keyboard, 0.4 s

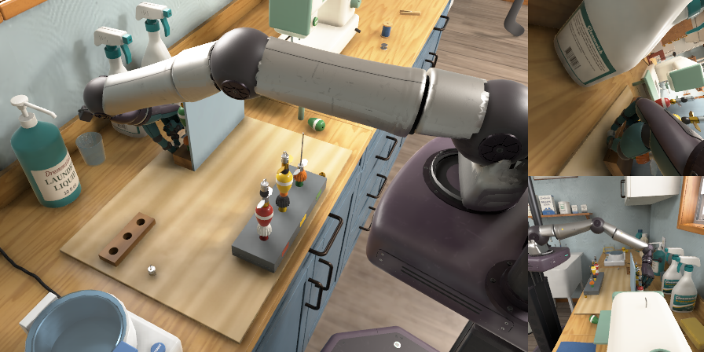R -206 699 821, 37 92 -9, 25 0 97, 3, tips 15 33 124, 16 58 126, 7 43 70, -10 40 62, -21 39 56. Base. Camera 1608, 0 70 72, 100 0 0

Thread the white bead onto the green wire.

> a20 r72 s3 k1 j2 x3 middle 0 0 -2 ring 0 1 -1 little 0 1 -2
